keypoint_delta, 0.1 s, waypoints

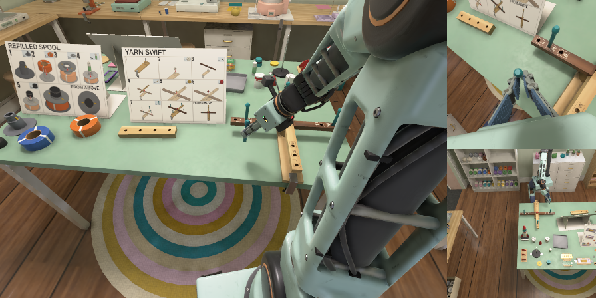R 80 456 496, -39 83 40, 72 0 69, 11. Base. Camera 598, 0 74 68, 100 0 0

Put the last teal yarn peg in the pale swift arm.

R584497478507500505491500490 B500500500
